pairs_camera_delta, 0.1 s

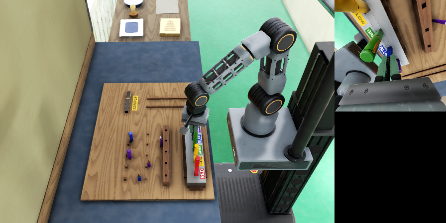R 108 67 1258, 2 67 74, -95 -21 21, 6. Base. Camera 1088, -1 -68 -73

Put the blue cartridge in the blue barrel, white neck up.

position x=+0 y=+2 z=+3 rotation rx=+0.0 ry=-0.1 rz=+0.1 grip=+21 | base forward=+0 left=+0 turn_left=+0.0
